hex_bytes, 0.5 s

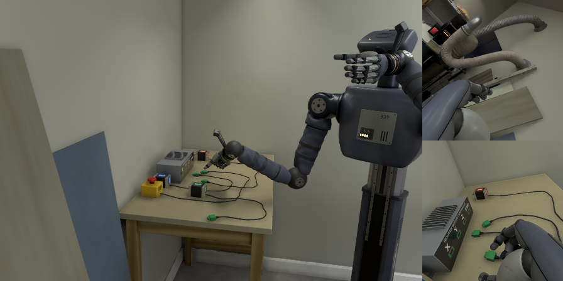R 0 499 1538, -69 67 28, 39 2 92, 25, tips 15 19 124, 15 75 125, 6 43 75, -10 40 66, -21 39 59. L 358 7 961, -100 -2 7, 7 -14 99, 96, tips 15 12 123, 21 -106 124, 4 -106 125, -13 -107 122, -28 -104 102. Base. Camera 614, 1 24 97, 100 -2 0

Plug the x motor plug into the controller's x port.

5D3A9AA3675B792846BC3800800800800800800800800800800800800800800800800800800800800800000800800800800800800800800800800800800800800800800800800
